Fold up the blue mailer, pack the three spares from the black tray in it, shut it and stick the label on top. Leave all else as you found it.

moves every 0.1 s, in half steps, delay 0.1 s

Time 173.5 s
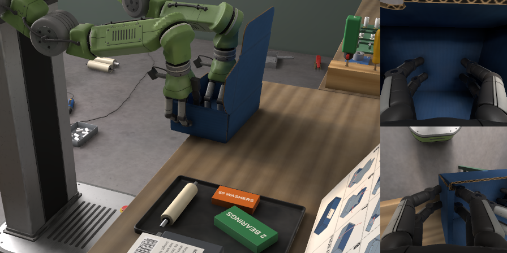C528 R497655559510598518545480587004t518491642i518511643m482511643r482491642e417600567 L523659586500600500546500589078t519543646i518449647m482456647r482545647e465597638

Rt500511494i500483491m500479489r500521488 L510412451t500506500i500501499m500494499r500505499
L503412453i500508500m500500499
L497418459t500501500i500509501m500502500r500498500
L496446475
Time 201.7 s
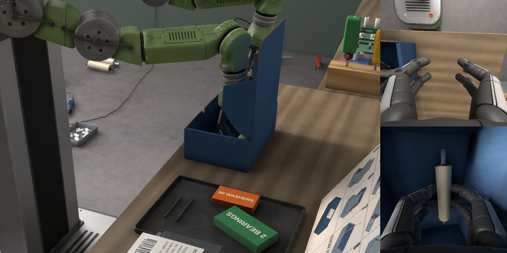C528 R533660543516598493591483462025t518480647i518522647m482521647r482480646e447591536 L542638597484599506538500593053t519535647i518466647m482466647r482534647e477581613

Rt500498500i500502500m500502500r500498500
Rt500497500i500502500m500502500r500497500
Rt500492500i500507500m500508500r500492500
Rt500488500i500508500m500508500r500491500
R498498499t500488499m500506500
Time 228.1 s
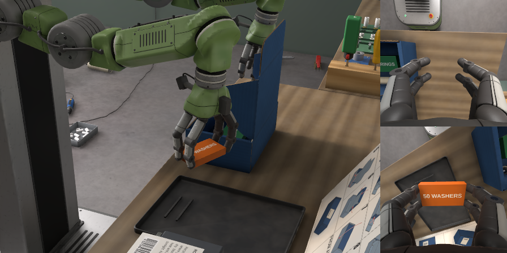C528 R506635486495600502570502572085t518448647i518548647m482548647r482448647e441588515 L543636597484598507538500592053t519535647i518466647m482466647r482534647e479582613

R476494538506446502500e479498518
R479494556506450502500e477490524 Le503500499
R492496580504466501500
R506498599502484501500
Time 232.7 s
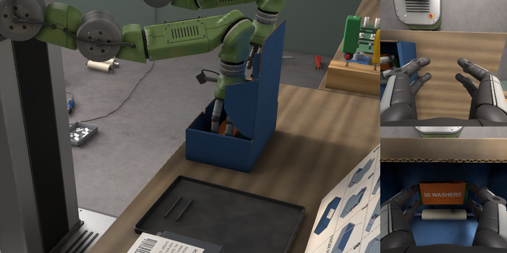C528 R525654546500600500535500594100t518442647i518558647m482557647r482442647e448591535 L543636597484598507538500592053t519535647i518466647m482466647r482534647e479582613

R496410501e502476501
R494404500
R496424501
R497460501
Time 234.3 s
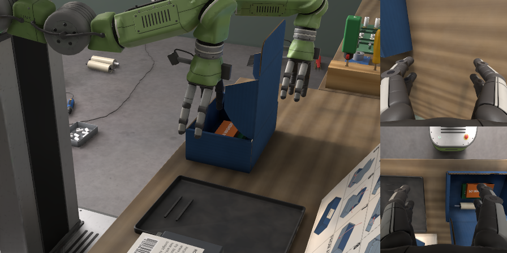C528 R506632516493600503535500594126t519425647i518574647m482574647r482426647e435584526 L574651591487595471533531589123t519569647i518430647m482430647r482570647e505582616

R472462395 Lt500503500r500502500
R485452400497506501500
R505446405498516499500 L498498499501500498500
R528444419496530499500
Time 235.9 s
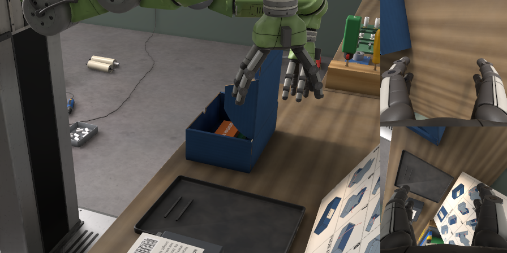C528 R542599479506600497600494506126t519426647i518574647m482574647r482426647e467556507 L575651591489595471534531589126t519574647i518426646m482426646r482574646e505583616

R574466542500554487500e547472516
R570468562500546487500e546478526
R563470581501534490500
R553478594501520492500
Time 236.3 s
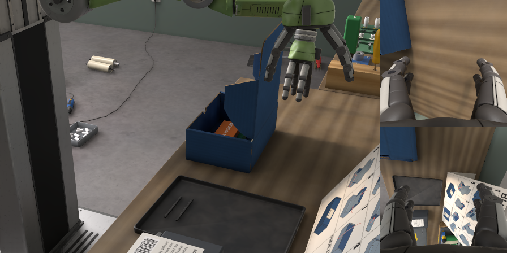C528 R558592489512599495595487470126t519426647i518574647m482574647r482426647e477550510 L575651591489595471534531589126t519574647i518426646m482426646r482574646e505583616

R546480602500508494500
R536486605500502494500
R532486606498500495500
R519486606498500495500
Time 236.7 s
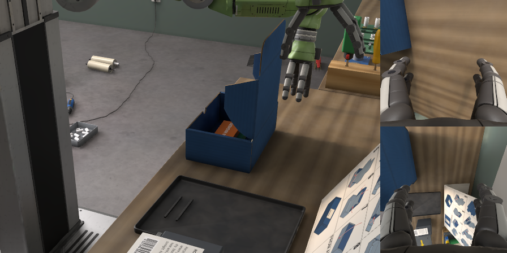C528 R567589510515599494592484464126t519426647i518574647m482574647r482426647e482545521 L575651591489595471534531589126t519574647i518426646m482426646r482574646e504583616

R501486608498498493500
R487492582498498493500
R486496540499500496500
R493498508
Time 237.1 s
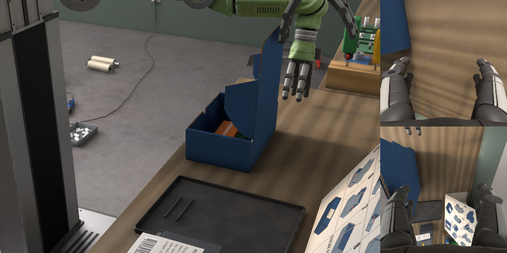C528 R568587529519598492591479465126t519426647i518574647m482574647r482426647e481544532 L575651591489595471534531589126t519574647i518426646m482426646r482574646e505583616

hold
hold
hold
R454492510500502500500
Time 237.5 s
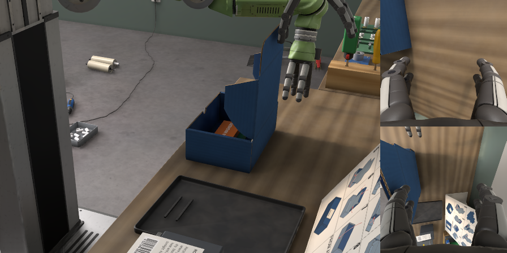C528 R568587529519598492591479465126t519426647i518574647m482574647r482426647e481545532 L575651591489595471534531589126t519574647i518426646m482426646r482574646e505583616

R414490522500506500500
R394500532
R399514535502502505500
R405532537503500510500
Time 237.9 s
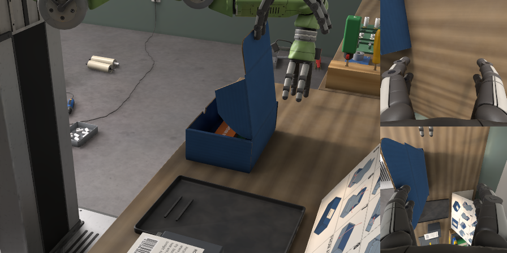C528 R553586534520598492590478463126t518426647i518574647m482574647r482426647e469550534 L575651591489595471534531589126t519574647i518426646m482426646r482574646e505583616

R409546537504500512500
R414556536r500499499
R416564535504502508500t500499499 L496500492
R419572534503500510500 L491508459500502500500
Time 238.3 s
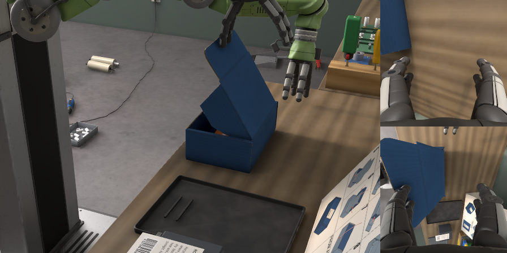C528 R535596542515599494591484462126t518427647i518574647m482574647r482427647e454557536 L575651591489595471534531589126t519574647i518426646m482426646r482574646e505583616

R425580529503500510500 L487518421500506500500
R435588524502500507500r500498499 L478520402
R444592521 L468514401501504498500
R451592519498500495500 L455510409
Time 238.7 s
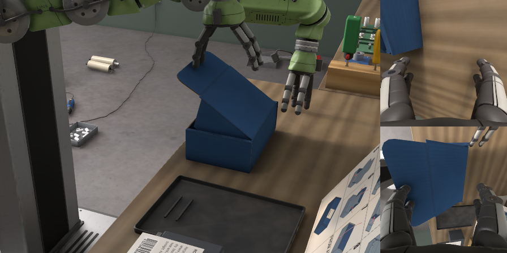C528 R520613548510599496592489462126t518426646i518574647m482574647r482427647e442571536 L572655575488595472536531588126t519574647i518426646m482426646r482574646e505583610

R456590517494500485500 L449504421
R466586512493500478500 L461500453
R476582509489500475500 L482498483
R478576509487500470500
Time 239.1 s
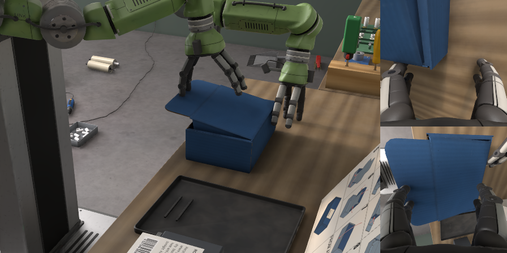C528 R513631550521597492590478462126t518426646i518574647m482574647r482426646e429584536 L564656562488595472537530588126t519574647i518426646m482426646r482574646e499586604

R475570511486500468500 L502500501
R478562507487500470500
R486552504491500478500
R503524497t500500501
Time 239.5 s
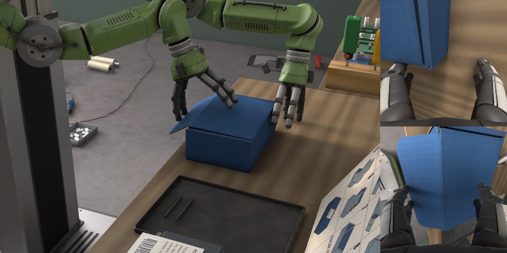C528 R509645552540590483583457465126t518426646i518574647m482574647r482425646e415594533 L564656562488595472537531588126t519574647i518426646m482426646r482574646e499586604

R520494492499500497500r500501501
R527476488501500503500r500503502
R532470488501500503500t500505502
R534466486503500503500t500507503r500507503
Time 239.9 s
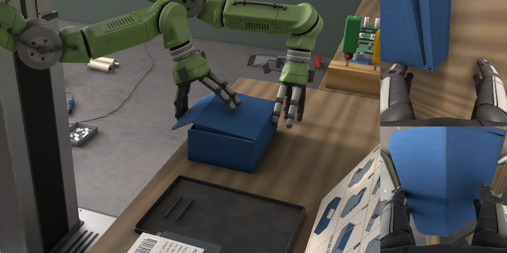C528 R512645551540590483583456466126t518421645i518574647m482574647r482421645e415595533 L565655562488595472537531588126t519574647i518426646m482426646r482574646e499586603

R535462484504500506500t500508503r500508503
R535458484504502508500t500508503r500508503
R537460485504502508500t500507502
R537468485504500508500r500505502 Li500499500
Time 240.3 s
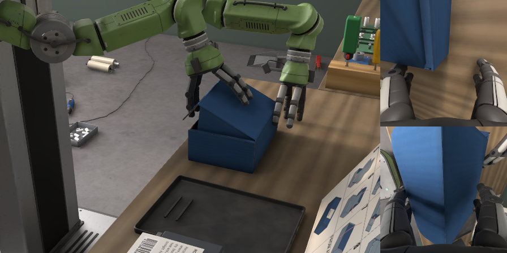C528 R519638548536592485585461464126t518426647i518574647m482574647r482426647e422592535 L565655562488595472536531588126t519574647i518426647m482426646r482574646e499586604

R535478484502500505500
R535484484501500503500t500502501
R530490485501502503500r500502501
R518494491t500501501
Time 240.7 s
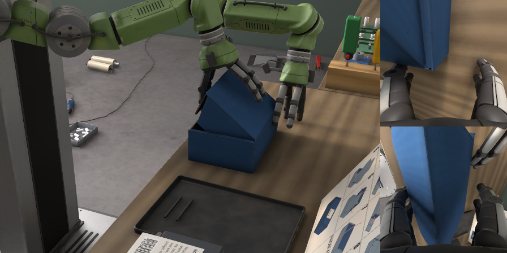C528 R526634545532594486587465464126t518429647i518574647m482574647r482428647e431589536 L565655562488595472536531588126t519574647i518426647m482426646r482574646e499586604

R506496496t500501500r500501500
Rt500501500
Rt501500500r500501500
R498498499500500500500r500499500
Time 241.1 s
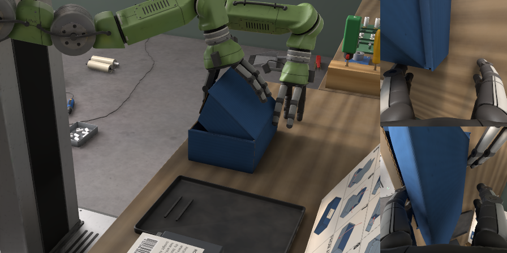C528 R528634544532594486587466463126t518428647i518574647m482574647r482428647e434588536 L565655562488595472536531588126t519574647i518426647m482426646r482574646e499586604

Rt500499500 L497494503
L506464515497502501500
L512430527495502502500
L507410534494500500500
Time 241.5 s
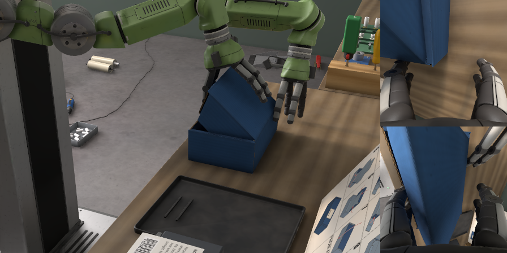C528 R528634544531594487587466463126t519426647i518574647m482574647r482426647e434588536 L566651563487595471536532588126t519574647i518426647m482426646r482574646e499585604

L493408533496500501500
L472412533
L454424531
L432454532
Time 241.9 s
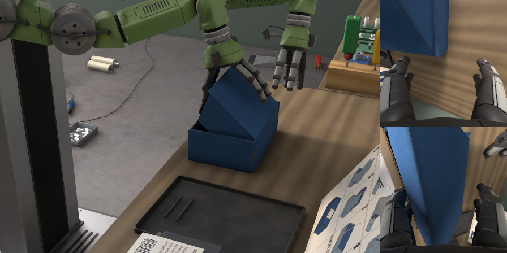C528 R528634544531594487587466464126t518426647i518574647m482574647r482426647e434588536 L563633571488594468536534587126t519574647i518426647m482426646r482574646e497579608

L421482534
L432510527
L452524517
L469530511
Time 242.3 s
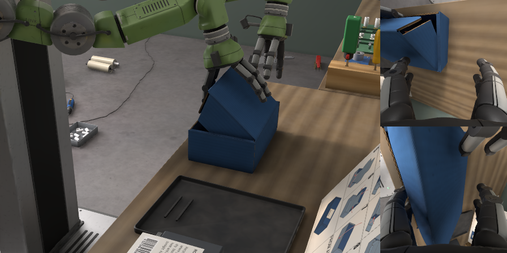C528 R528634544531594487587466463126t518426647i518574647m482574647r482426647e434588536 L549630576488594468536534587126t519574647i518426647m482426646r482574646e483580613

Rt500502500 L476530509
L476532509i500502501
L477532507i500503501
R493496502 L479534506i500504501
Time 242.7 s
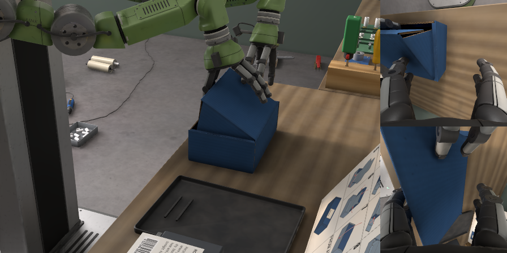C528 R528634544531594486587466464126t518425646i518574647m482574647r482425646e434588536 L545636578487594468536535587126t519574647i518424646m482426646r482574646e478584614

R488498504r500503501 L481538506i500504501
R488496504t500504502 L484538505i500504502
R488492504 L488538504i500505502
R468476514t500505502r500504501e479500499 L490536503
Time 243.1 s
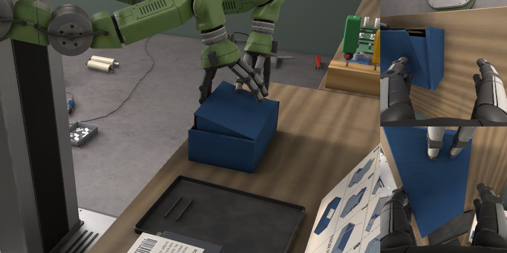C528 R526634545531594486587466464126t518424646i518574647m482574647r482424646e433588536 L542643579487594467536535587126t519574647i518423645m482426646r482574646e475587615

R448454522e468506500 L491532501i500507503e496512501
R453426520t500501501r500501500 L494518500e496512499
R473410512t500498500r500498500 Li500506503
R488436504t500498499
